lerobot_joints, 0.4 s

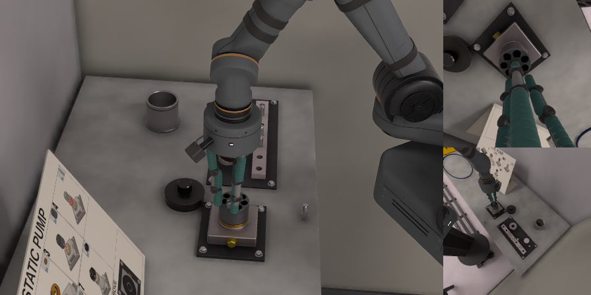R joints -46 -20 26 125 -8 35 89, 288 390 951, -1 0 -100, -53 -85 1, 26. Torso joints 811. Camera -591 926 1880, 68 -40 -62, -49 -87 3
{"j1.pos": -46.1, "j2.pos": -20.0, "j3.pos": 25.7, "j4.pos": 124.5, "j5.pos": -7.8, "j6.pos": 34.7, "j7.pos": 88.5, "grip.pos": 21, "t1.pos": 810.5}

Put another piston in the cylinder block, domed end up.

{"j1.pos": -44.1, "j2.pos": -21.4, "j3.pos": 15.4, "j4.pos": 130.3, "j5.pos": -9.6, "j6.pos": 40.3, "j7.pos": 83.8, "grip.pos": 21, "t1.pos": 810.5}
